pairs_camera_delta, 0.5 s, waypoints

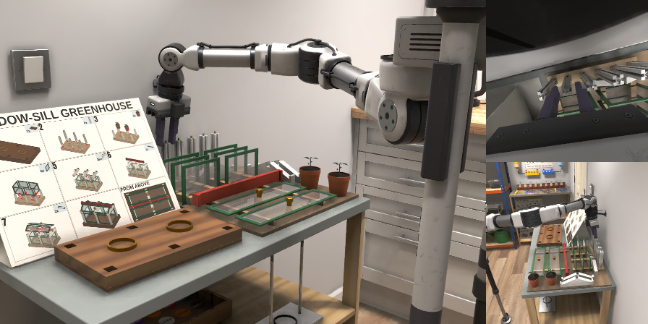R -206 -58 1463, -14 92 36, 68 -17 71, 31. Base. Camera 446, 1 -97 -25

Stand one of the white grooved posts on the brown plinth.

position x=+0 y=+20 z=+4 | base forward=+0 left=+0 turn_left=+0.0
